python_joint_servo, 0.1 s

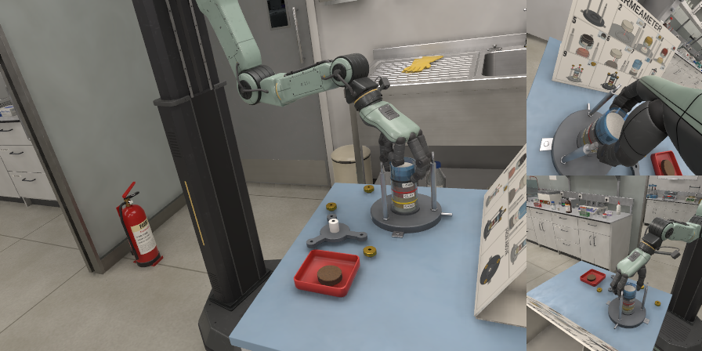R joints 7 15 90 -7 -68 11, 679 -77 123, 0 0 -100, 95 -30 0, 65, tips 19 14 149, 30 98 150, 8 99 150, -13 50 70. Torso joints 826. Base. Camera 1067 -914 562, -65 65 -40, 75 64 -19
arm.servo_j([0.121, 0.254, 1.563, -0.122, -1.179, 0.194])
arm.gripper.move(0.065)
arm.move_thumb(0.019, 0.014, 0.149)
arm.move_index(0.030, 0.098, 0.150)
arm.move_middle(0.008, 0.099, 0.150)
arm.move_ring(-0.013, 0.050, 0.070)
torso.move(0.826)
base.move(0.000, 0.000, 0.000)

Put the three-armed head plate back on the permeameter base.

arm.servo_j([0.130, 0.269, 1.661, -0.111, -1.291, 0.169])
arm.gripper.move(0.068)
arm.move_thumb(0.020, 0.012, 0.149)
arm.move_index(0.030, 0.100, 0.150)
arm.move_ring(-0.013, 0.049, 0.076)
